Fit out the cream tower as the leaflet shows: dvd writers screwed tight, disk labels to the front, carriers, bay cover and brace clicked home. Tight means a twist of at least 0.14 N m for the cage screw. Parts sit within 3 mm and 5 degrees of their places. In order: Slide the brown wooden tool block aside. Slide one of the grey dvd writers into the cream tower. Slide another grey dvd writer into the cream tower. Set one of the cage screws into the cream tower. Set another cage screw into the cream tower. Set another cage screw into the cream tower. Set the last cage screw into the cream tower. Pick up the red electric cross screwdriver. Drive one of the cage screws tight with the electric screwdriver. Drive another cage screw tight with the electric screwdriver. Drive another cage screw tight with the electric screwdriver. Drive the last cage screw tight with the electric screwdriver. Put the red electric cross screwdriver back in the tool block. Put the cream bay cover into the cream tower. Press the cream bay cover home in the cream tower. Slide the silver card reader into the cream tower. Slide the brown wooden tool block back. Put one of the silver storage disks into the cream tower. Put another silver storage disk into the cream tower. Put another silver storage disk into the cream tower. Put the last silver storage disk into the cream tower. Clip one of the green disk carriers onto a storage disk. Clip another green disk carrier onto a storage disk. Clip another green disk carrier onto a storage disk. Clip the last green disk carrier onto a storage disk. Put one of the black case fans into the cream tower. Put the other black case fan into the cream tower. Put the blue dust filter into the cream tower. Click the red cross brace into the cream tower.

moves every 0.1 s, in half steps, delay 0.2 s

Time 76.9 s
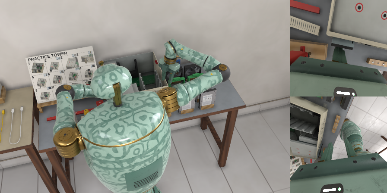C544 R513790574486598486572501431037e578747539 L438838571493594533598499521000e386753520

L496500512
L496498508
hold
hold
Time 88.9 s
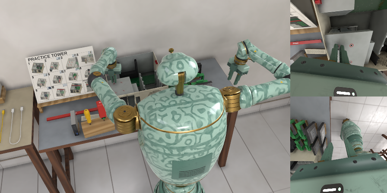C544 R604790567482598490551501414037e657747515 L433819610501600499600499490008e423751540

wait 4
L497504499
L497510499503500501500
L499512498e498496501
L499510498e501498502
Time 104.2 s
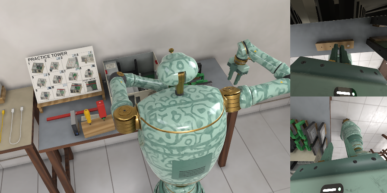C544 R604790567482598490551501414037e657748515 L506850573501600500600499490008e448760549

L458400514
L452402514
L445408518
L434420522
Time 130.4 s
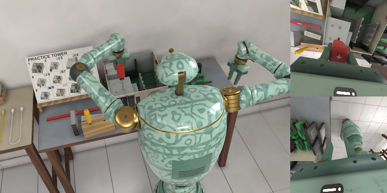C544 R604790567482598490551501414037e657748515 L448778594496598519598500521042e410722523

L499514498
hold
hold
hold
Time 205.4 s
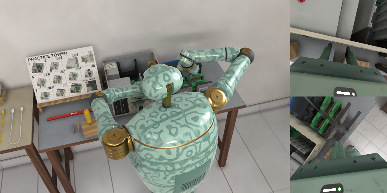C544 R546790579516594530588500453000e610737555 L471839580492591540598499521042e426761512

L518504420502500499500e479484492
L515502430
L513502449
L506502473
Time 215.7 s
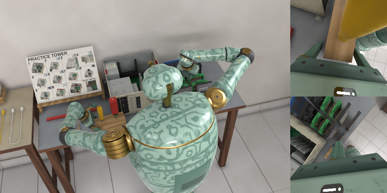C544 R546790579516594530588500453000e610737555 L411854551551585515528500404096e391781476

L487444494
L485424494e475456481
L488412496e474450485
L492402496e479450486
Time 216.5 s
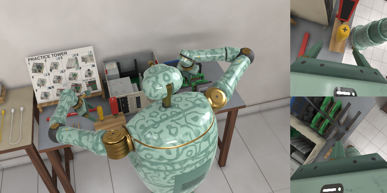C544 R546790579516594530588500453000e610737555 L407824550551585515529500404096e384767470

L502396499
L502414499
L501438497
L500466500
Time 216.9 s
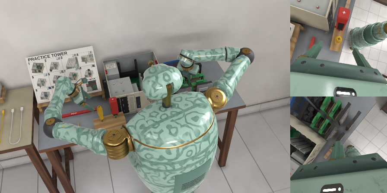C544 R546790579516594530588500453000e610737555 L407801550551585515528500404096e381756469

L500488500
hold
hold
B501497499
B503489494
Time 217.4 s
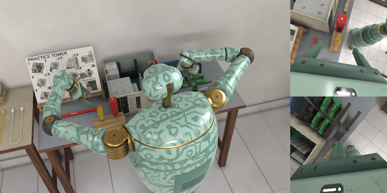C544 R546790579516594530588500453000e610737555 L407795550551585515528500404096e381752469

B506478487
B510466480
R506502504499500503500 B512455474
B514448469
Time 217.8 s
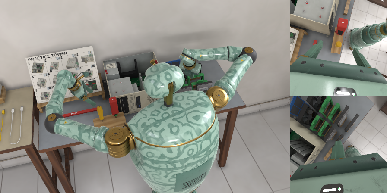C544 R552789582517594530588500452000e615737557 L412795555552584514526500404096e386752475

R504500499 B515443466
B516439465
B516439465
B515442466
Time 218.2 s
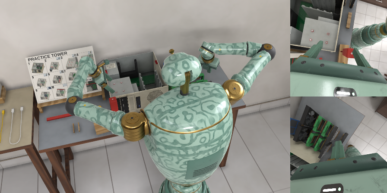C544 R581790593519594528583500444000e642737562 L439795579553585509518500402096e405752502

B514447469
B513454473
B510464479
B507476486
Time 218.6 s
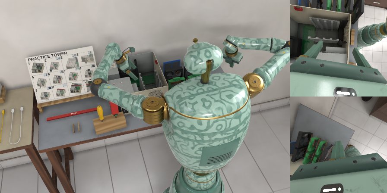C544 R615790603521594526577500436000e672737565 L473795603553585503507499400096e430752530

B504488493
hold
hold
hold
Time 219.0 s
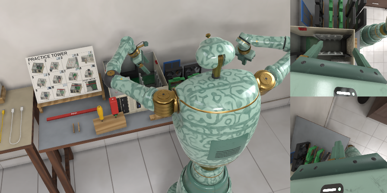C544 R630790606522594525574500432000e685737566 L489795613553585501503499400096e442752541

hold
hold
hold
L528506491501498502460
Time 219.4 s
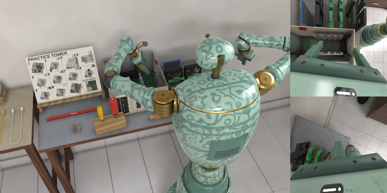C544 R630790606523594525574500432000e685737566 L488795613553585501503500400096e442752541

L559514482499496504460
L582520475500496506460
L594522471500494506485
L597524470499494504500
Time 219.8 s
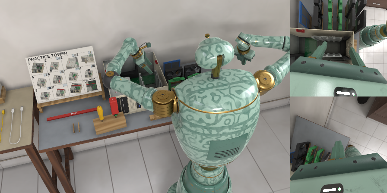C544 R630790606523594525574500432000e685737566 L494797611552586502504499400057e442752541

L600524471499496504500
L600524471500496506500e525496530
L599522469500494506500
L597522470500494506500
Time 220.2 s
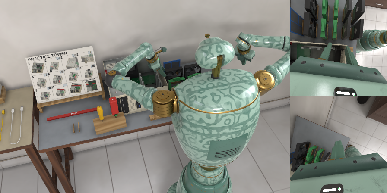C544 R630790606523594525574500432000e685737566 L515802605548588504509499400042e445754545

L597524470500494506500
L600524471499494504500
L600522471497494505500
L597522470498494507500
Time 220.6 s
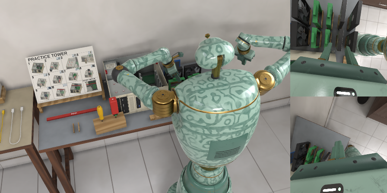C544 R630790606523594525574500432000e685737566 L537808598543590505513500401042e454753553

L597522470500494506500
L597524470500494506500
L594522471499496504500
L578518476499496504500
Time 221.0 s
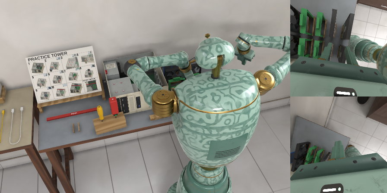C544 R630790606523594525574500432000e685737566 L558813591538592506518499402042e469753564

L557512481
L528506491
hold
hold
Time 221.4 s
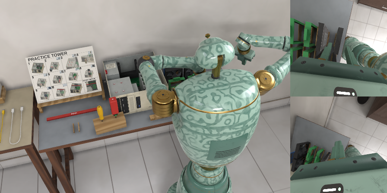C544 R630790606523594525574500432000e685737566 L575817586534594506521499402042e486753570

hold
hold
hold
hold
hold
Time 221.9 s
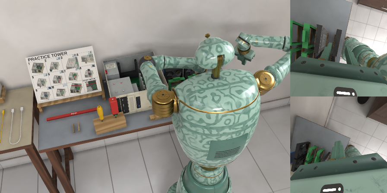C544 R630790606523594525574500432000e685737566 L576818585535594506520499402042e487753570

hold
hold
hold
L503498501
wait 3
L501518502501498502500
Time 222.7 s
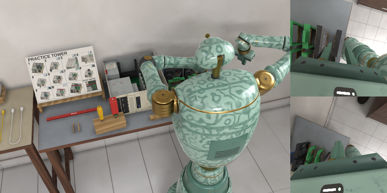C544 R630790606523594525574500432000e685737566 L577817586535594506520499402042e487753570

L504538505
L506544506
L506542504
L503536503
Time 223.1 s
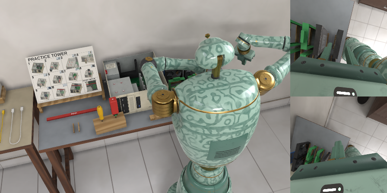C544 R630790606523594525574500432000e685737566 L577821586534594507521499402042e488756570

L503530501
L504518499
hold
hold
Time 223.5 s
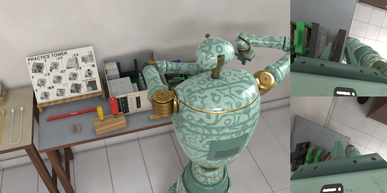C544 R630790606523594525574500432000e685737566 L578830587534594507521499402042e490762570

L499500498500500500460
L499500498500500500460
L499498498500500500467
hold
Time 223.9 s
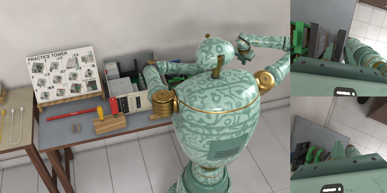C544 R630790606523594525574500432000e685737566 L578831587534594507521499402020e490762570

L500498500
hold
hold
L499468498
L499436498
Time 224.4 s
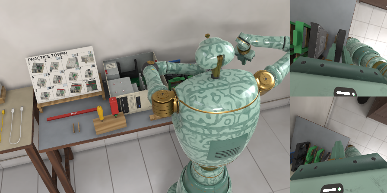C544 R630790606523594525574500432000e685737566 L578831587534594507521499402020e490762570

L502410499
L500396500
L496388501
L491386505
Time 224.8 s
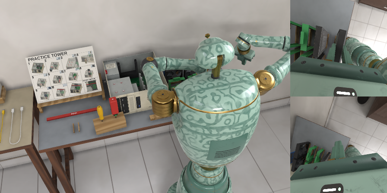C544 R630790606523594525574500432000e685737566 L578819587534594507521499402020e489755571

L475390513
L457398523
L436418536
L420440544
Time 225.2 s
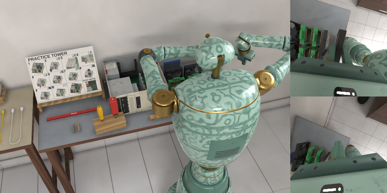C544 R630790606523594525574500432000e685737566 L576796589533594506521499402020e486740570

L409458549
L404474553
L400482554
L400486554
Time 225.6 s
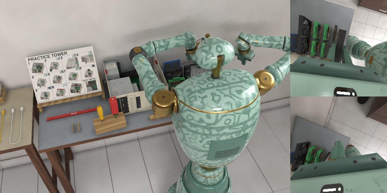C544 R630790606523594525574500432000e685737566 L559783598534594507521499402020e475735565

L400490554
L399492552
L401492552
L402494554
